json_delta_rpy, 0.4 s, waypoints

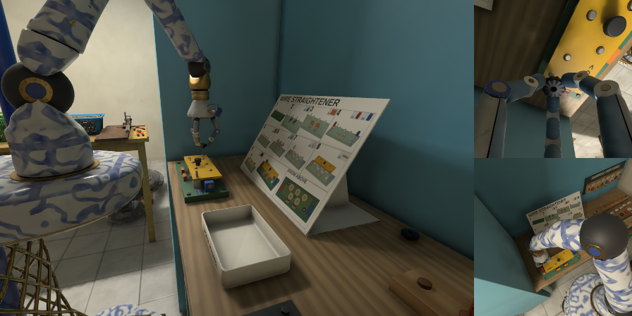R 423 187 98, 1 0 -100, -100 7 -1, 23, tips 0 -19 146, 18 10 146, -17 10 146. Base. Camera 285 -586 280, 31 90 -29, 95 -32 1

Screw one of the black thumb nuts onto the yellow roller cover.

{"arm": {"position": {"x": -1.2, "y": 4.1, "z": 0.3}, "rotation": {"roll": 0.3, "pitch": 0.2, "yaw": 0.6}, "grip": 0.06, "thumb": {"thumb_x": 0.0, "thumb_y": 13.8, "thumb_z": -6.2}, "index": {"index_x": -18.6, "index_y": -10.0, "index_z": -9.9}, "middle": {"middle_x": 18.0, "middle_y": -10.8, "middle_z": -10.0}}, "base": {"forward": 0.0, "left": 0.1, "turn_left": 0.0}}
